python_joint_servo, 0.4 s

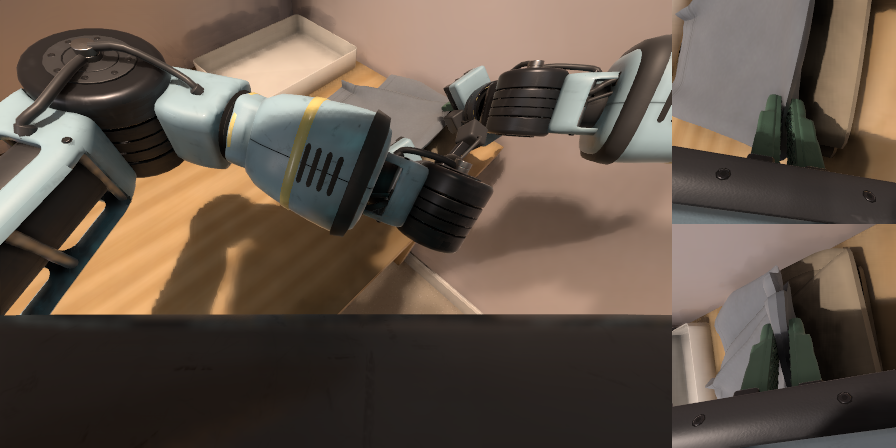R joints 132 48 -113 112 37 -59 141, 638 -229 874, 77 1 -64, -52 -57 -63, 11. L joints 122 -5 -100 104 40 -97 55, 493 -104 869, 76 -1 -65, -53 -57 -62, 7. Torso joints 334. Base. Head 0 62. Camera 202 0 1215, 47 0 -88, 0 -100 0
right.servo_j([2.303, 0.831, -1.971, 1.960, 0.651, -1.021, 2.468])
right.gripper.move(0.011)
left.servo_j([2.122, -0.086, -1.753, 1.813, 0.701, -1.697, 0.959])
left.gripper.move(0.007)
torso.move(0.334)
base.move(0.000, 0.000, 0.000)
head.move(0.000, 1.081)

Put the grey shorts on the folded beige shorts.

right.servo_j([2.288, 0.892, -1.995, 2.010, 0.604, -1.024, 2.475])
right.gripper.move(0.006)
left.servo_j([2.088, -0.147, -1.766, 1.787, 0.691, -1.719, 0.991])
left.gripper.move(0.006)
